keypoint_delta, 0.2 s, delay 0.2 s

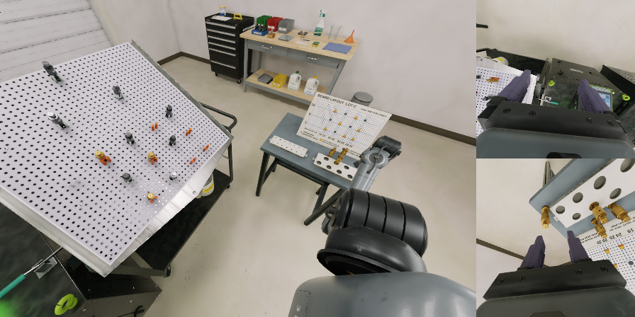R 638 651 450, 32 93 18, -50 0 87, 45. L -325 272 -187, 0 100 0, -51 0 -86, 94. Base. Head -60 52. Camera 1611, 0 79 61, 100 0 0

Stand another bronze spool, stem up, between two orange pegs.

R529531487493503490501502494 L500500500500500500500500500 B500500500 E501500
